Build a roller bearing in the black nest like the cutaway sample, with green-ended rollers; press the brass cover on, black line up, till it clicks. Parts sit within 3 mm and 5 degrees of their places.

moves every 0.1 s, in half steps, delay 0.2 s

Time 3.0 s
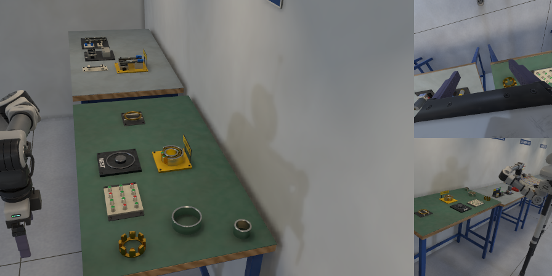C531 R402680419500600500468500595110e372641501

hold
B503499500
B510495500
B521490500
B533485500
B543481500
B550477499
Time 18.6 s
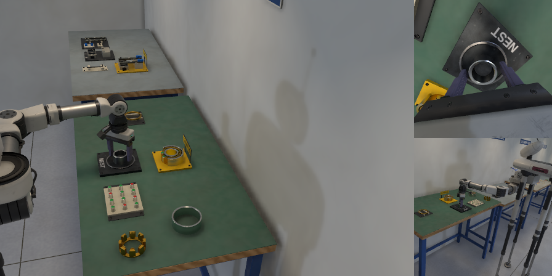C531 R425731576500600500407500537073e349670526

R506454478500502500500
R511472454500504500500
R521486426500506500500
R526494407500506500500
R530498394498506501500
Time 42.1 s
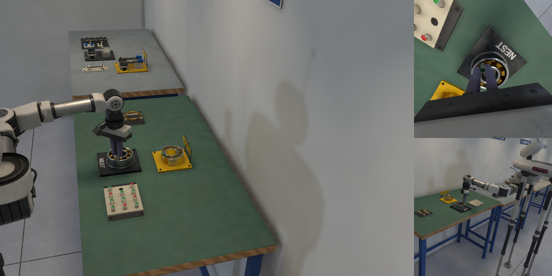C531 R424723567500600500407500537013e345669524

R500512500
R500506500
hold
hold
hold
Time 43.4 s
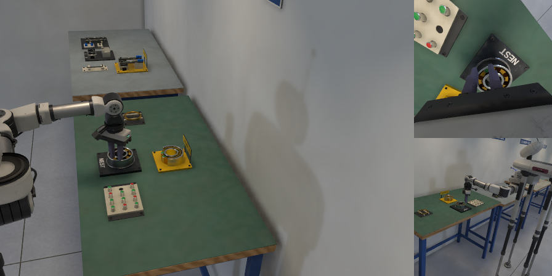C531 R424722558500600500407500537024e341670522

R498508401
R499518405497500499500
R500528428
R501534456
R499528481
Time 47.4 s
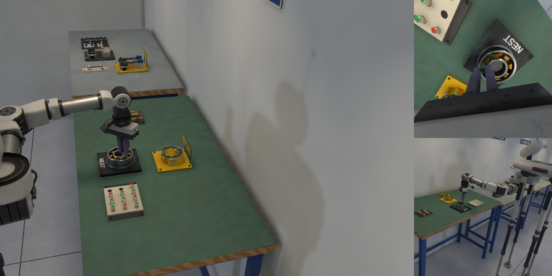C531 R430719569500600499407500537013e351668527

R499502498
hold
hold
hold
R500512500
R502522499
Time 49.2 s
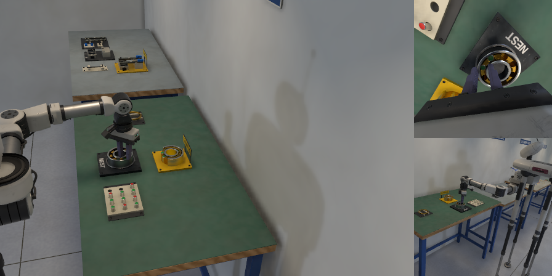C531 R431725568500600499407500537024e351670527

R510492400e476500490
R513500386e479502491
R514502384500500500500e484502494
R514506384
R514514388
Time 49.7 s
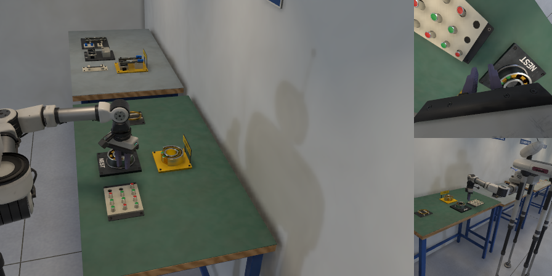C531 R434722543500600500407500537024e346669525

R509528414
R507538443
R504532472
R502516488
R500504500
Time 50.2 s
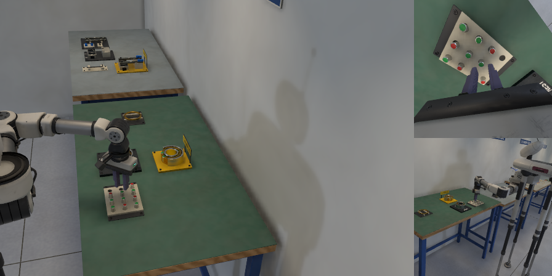C531 R436729524500600500407500537024e346672525

hold
hold
hold
hold
R502508499
R502514499
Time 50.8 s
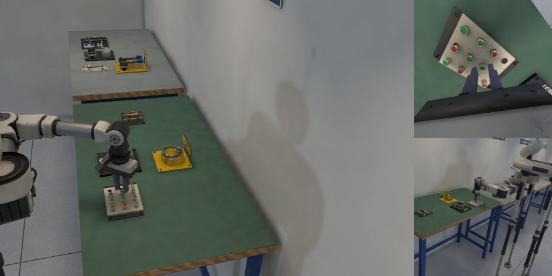C531 R436729524500600500407500537024e346672525

R500514500
R500510500
hold
R500502500
R500500500500500500485
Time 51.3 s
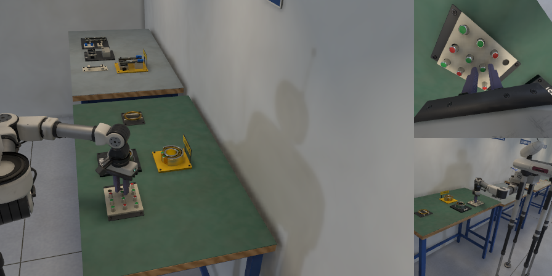C531 R436732524500600500407500537024e346673525

hold
R500502500
hold
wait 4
R500486500
R500468500
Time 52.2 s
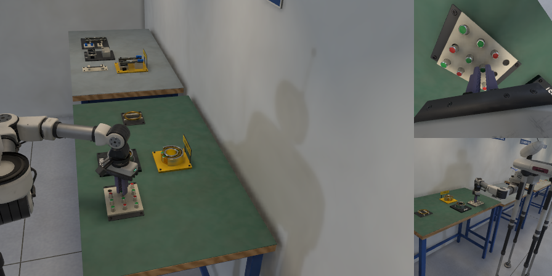C531 R436732524500600500407500537013e346674525

R499442507
R499428518
R498442546
R497468575
R496490599
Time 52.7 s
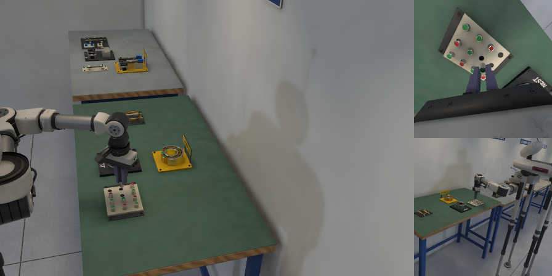C531 R436719528500600500407500537013e346667525

R495498608
R494500611
R495502613
R495502613
R495504608
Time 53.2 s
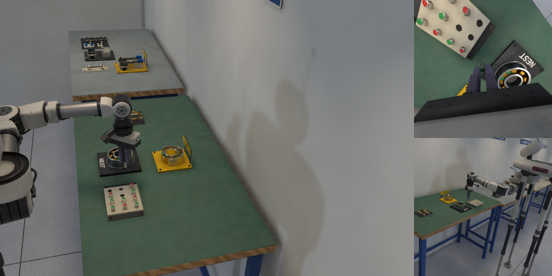C531 R435717555500600499407500537013e350667526

R496508588
R497514564
R498514536
R499510513
hold
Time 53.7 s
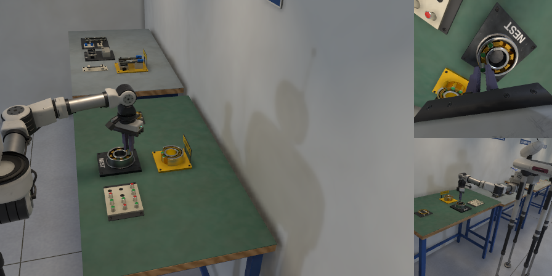C531 R434720575500600499407501537013e357668529

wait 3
R500500500
hold
hold
R500512500
R501522502
R501526502
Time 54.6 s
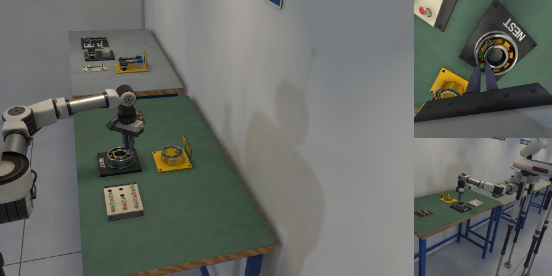C531 R434721575500600500407500537013e357668529

R500520500500500500511
R500512500
hold
R500502500
hold
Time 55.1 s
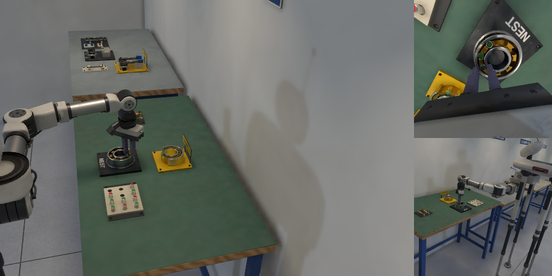C531 R434725575500600500407500537024e357671529

hold
hold
R505488485e495500498
R509478466e490496496
R515480437e485492495
R520490414e482498494
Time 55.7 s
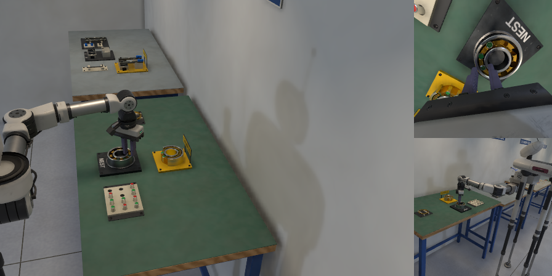C531 R434724573500600500407501537024e356670529

R524496401
R524502397
R525500399
R523502399
R524508401
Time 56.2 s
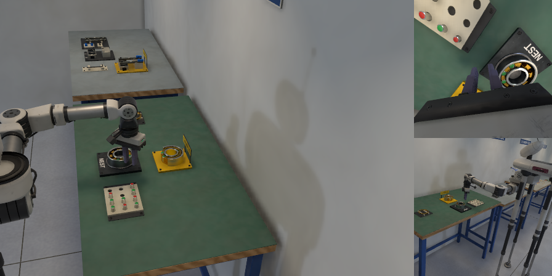C531 R440722550500600500407500537024e353670528

R523516406
R517528428
R511534454
R505528481
R502516495
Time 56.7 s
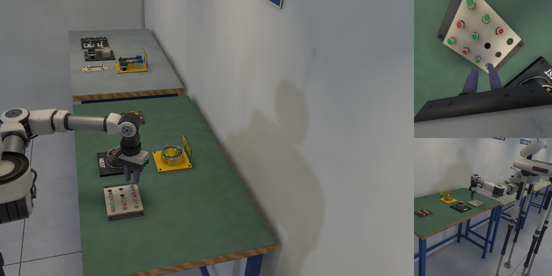C531 R445726528500600500407500537024e355671528

hold
hold
R498500501
hold
hold
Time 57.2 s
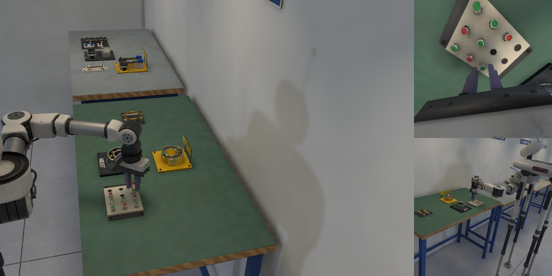C531 R445729527500600500407500537024e355672528

hold
R502506499
R502514499
R500514500
R500510500
hold
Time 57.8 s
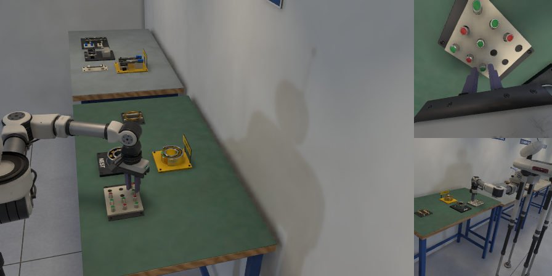C531 R445731527500600500407500537024e355673528

hold
R500500500500500500486
hold
R500502500
hold
hold
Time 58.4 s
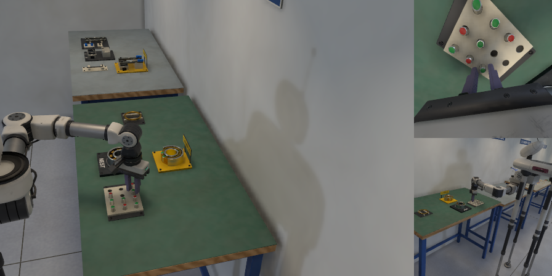C531 R445732527500600500407500537014e355674528

hold
R500502500500500500496
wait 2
R500486500
R498468501
R498444505
R497430514
R492442538
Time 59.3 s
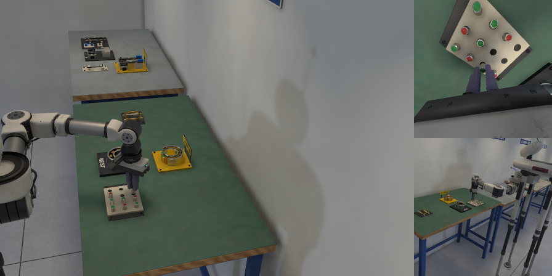C531 R445726527500600500407500537013e355671528

R485466563
R477486585
R475496595
R474500600
R474500600e503506501
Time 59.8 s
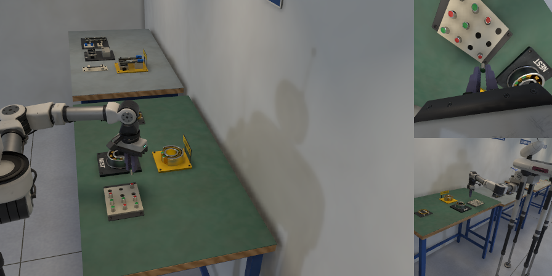C531 R441717544500600499407500537013e353667527

R475500601e508508503
R475500601
R476502599
R477504594
R480508578
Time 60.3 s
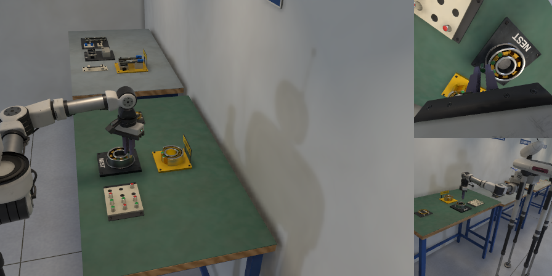C531 R435717569500600499407501537013e355668528

R486512556
R495514528
R498510510
hold
hold
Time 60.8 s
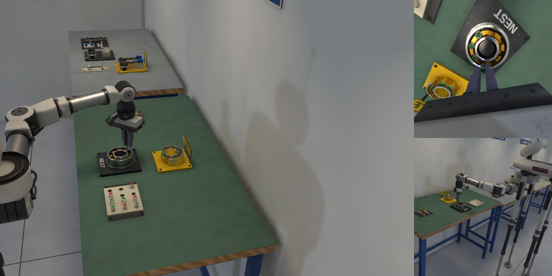C531 R432720582500600500407500537013e359669529

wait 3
R500512500
R501522497
R501526497
R500520500501500502512
R500514500
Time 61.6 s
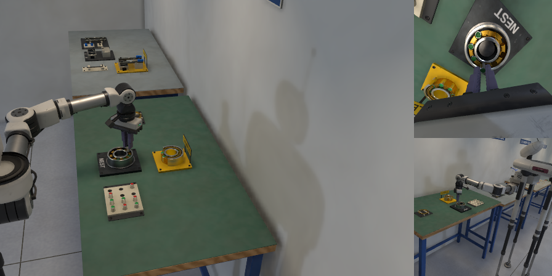C531 R432723582500600500407500537013e358671529

R500506500500500500500
R500502500
hold
hold
hold
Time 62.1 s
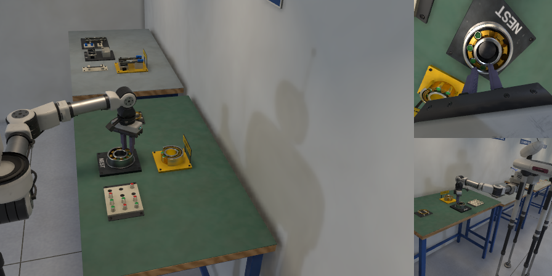C531 R432725582500600500407500537025e358671529

hold
R502488480
R503478455
R508480425
R509492403
R511500391
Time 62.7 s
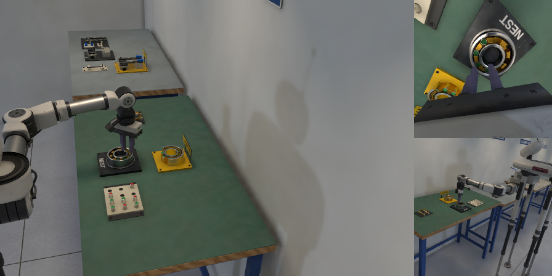C531 R432722573500600500407500537025e355670528

R511500387
R511498387e479506491
R511498387
R511500387
R512500389
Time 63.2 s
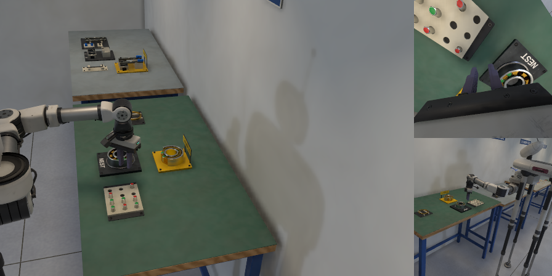C531 R435722545500600501407499537025e347670526

R512508389
R512516393497500499500
R509528418
R506536448
R503530475
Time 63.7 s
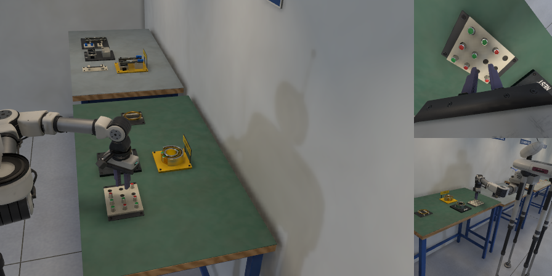C531 R438725519500600500407500537025e348671526

R501516491
hold
hold
hold
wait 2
R503502501
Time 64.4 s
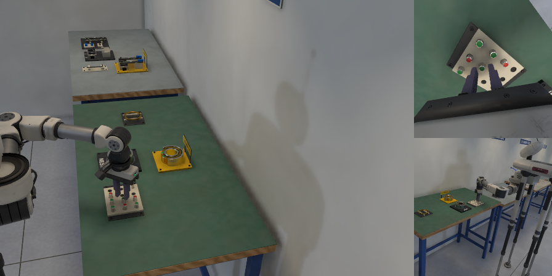C531 R438729515500600500407500537025e348673526

R506506500
R504508500
R502510499
R500508500
R500508500
hold
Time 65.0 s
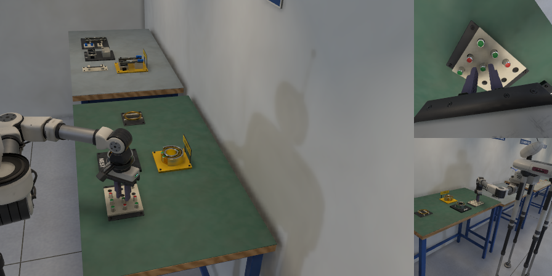C531 R439731515500600500407500537025e349674526

hold
hold
R500500500500500500485
R500502500
hold
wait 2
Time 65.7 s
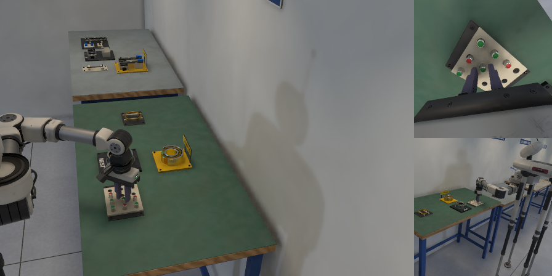C531 R439732515500600500407500537025e349674526

hold
hold
R500500500500500500496
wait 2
R500484500
R500466500
R498442505
R498430516
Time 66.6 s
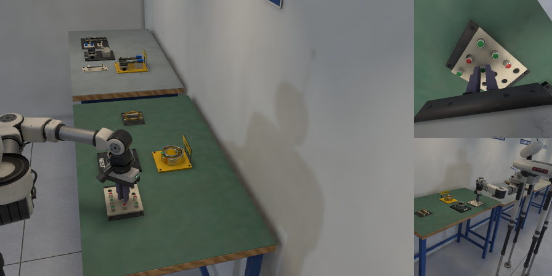C531 R439730515500600500407500537013e349672526

R492442542
R488466570
R482486592
R480496602
R479502604
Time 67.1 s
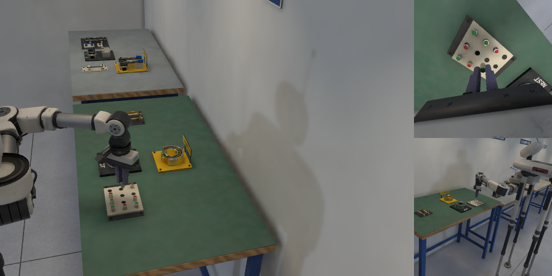C531 R437717526500600499407500537013e347667525

R479502606
R479500606
R479500606
R479500606
R479502606503500501500
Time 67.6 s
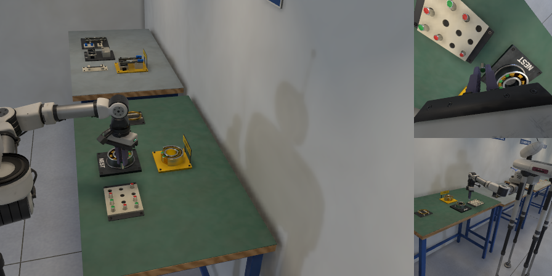C531 R432717553500600499407501537013e347668525

R479502606
R482502601
R485508582
R488514559
R494514533
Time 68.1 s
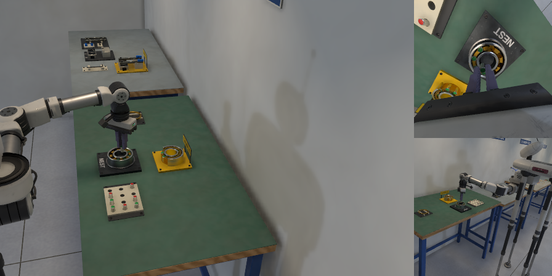C531 R426718579500600499407500537013e354668528

R498508512
hold
hold
hold
hold
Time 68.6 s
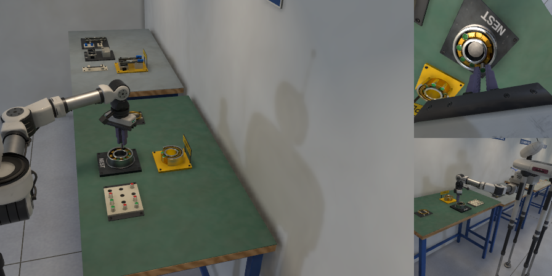C531 R425720585500600500407500537013e356669528

hold
R503502501
R503506501
R503514501
R500520500
R500522500
R500520500500500500511
R500512500
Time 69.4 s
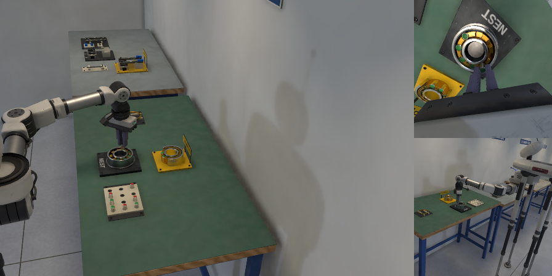C531 R426723585500600500407500537013e356671529

R500506500
hold
hold
hold
hold
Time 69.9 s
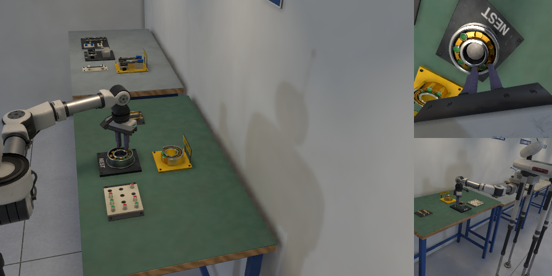C531 R426725585500600500407500537024e356672529

hold
R499488483
R502478462e480496493
R502480432e468500490
R505492409
R504498396
R505502394
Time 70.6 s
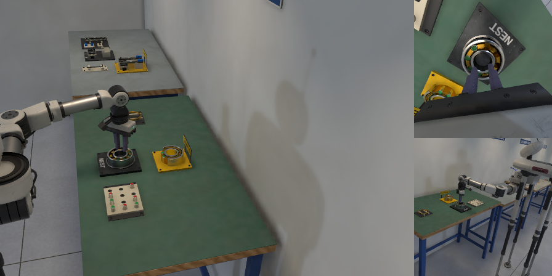C531 R426722573500600500407500537024e349671526

R505500394
R505500394
R505500394
R505500394
R507500393
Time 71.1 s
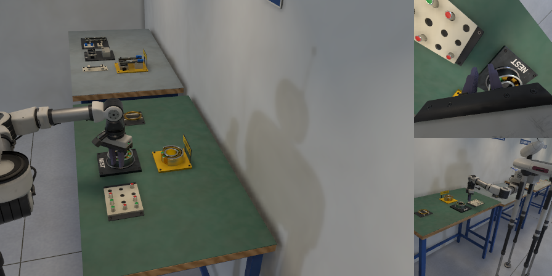C531 R427722546500600501407500537024e341671522

R505502394
R505508394
R504516401
R505528424
R502534454
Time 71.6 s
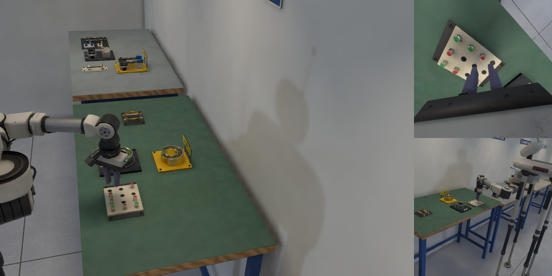C531 R428724519500600501407500537024e339671521

R502528478
R501516493
hold
hold
hold
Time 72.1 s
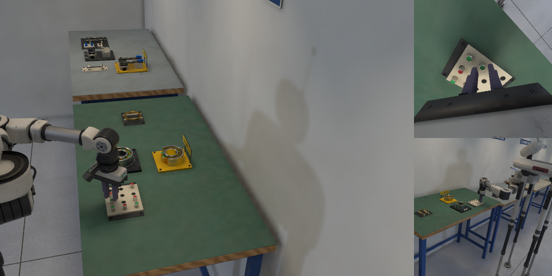C531 R429729512500600500407500537024e340674522

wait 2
R499506498
R499512498
R499514498
R500510500
hold
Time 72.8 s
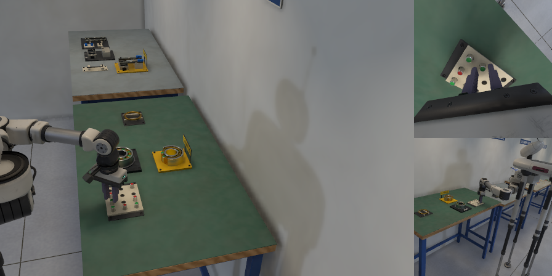C531 R429731512500600500407500537024e339675522

hold
R500500500500500500486
hold
R500502500
hold
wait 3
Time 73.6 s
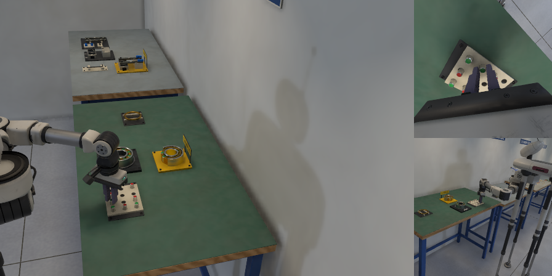C531 R429732512500600500407500537013e339675522

R500500500500500500496
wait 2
R500484500
R501466502
R500442506
R498430516e497476499
R494442542
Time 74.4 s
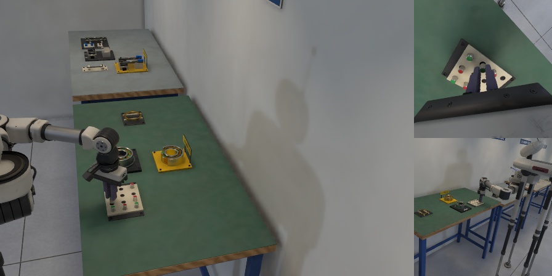C531 R429726513500600500407500537013e340672522

R488468570
R487486592
R485496604
R485500608
R485502608
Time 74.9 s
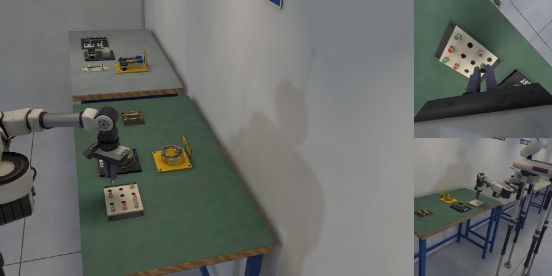C531 R426717531500600499407500537013e338669521

R484502606
R484502606
R485500608
R485500608
R486502606
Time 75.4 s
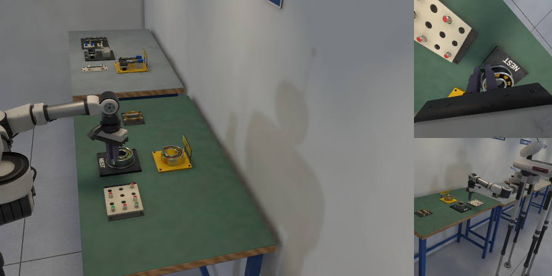C531 R422717558500600499407500537013e341670522

R487504603
R488508585
R491514562
R496514532
R501510513
